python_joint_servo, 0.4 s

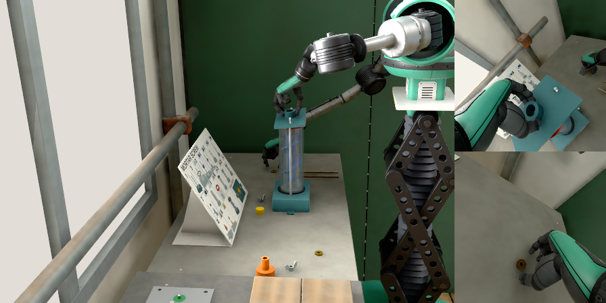R joints 23 24 -42 58 4 -38 55, 524 -261 31, 0 0 -100, 97 -25 0, 26, tips 15 18 124, 15 75 125, 6 43 74, -10 40 66, -21 39 59. L joints 83 43 -98 123 45 -71 81, 409 39 343, -5 -5 -100, -98 17 5, 32, tips 15 -23 124, 24 -69 125, 6 -70 125, -10 -43 56, -22 -41 51. Torso joints 440. Base. Camera 166 1783 795, 25 -91 -32, -97 -25 -5
right.servo_j([0.406, 0.427, -0.728, 1.008, 0.070, -0.662, 0.951])
right.gripper.move(0.026)
right.move_thumb(0.015, 0.018, 0.124)
right.move_index(0.015, 0.075, 0.125)
right.move_middle(0.006, 0.043, 0.074)
right.move_ring(-0.010, 0.040, 0.066)
right.move_little(-0.021, 0.039, 0.059)
left.servo_j([1.446, 0.745, -1.710, 2.147, 0.782, -1.233, 1.413])
left.gripper.move(0.032)
left.move_thumb(0.015, -0.023, 0.124)
left.move_index(0.024, -0.069, 0.125)
left.move_middle(0.006, -0.070, 0.125)
left.move_ring(-0.010, -0.043, 0.056)
left.move_little(-0.022, -0.041, 0.051)
torso.move(0.440)
base.move(0.000, 0.000, 0.000)

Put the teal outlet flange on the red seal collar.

right.servo_j([0.409, 0.424, -0.728, 1.002, 0.071, -0.660, 0.950])
right.move_middle(0.006, 0.044, 0.074)
right.move_ring(-0.010, 0.040, 0.065)
right.move_little(-0.022, 0.039, 0.060)
left.servo_j([1.425, 0.742, -1.721, 2.134, 0.756, -1.219, 1.416])
left.gripper.move(0.017)
left.move_thumb(0.016, -0.044, 0.118)
left.move_index(0.022, -0.058, 0.122)
left.move_middle(0.006, -0.060, 0.121)
left.move_ring(-0.011, -0.043, 0.055)
left.move_little(-0.021, -0.041, 0.052)
